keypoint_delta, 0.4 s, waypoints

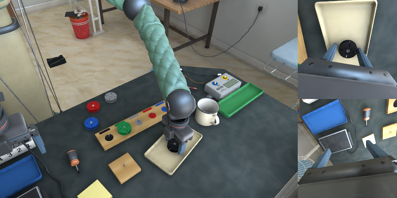R -320 484 294, 0 100 0, 85 0 53, 110. L 100 679 476, 0 100 0, 57 0 -82, 61. Camera 695, 1 69 73, 100 -1 0

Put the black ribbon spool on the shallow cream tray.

R500500500500500500500500500 L500470500512500484490500515
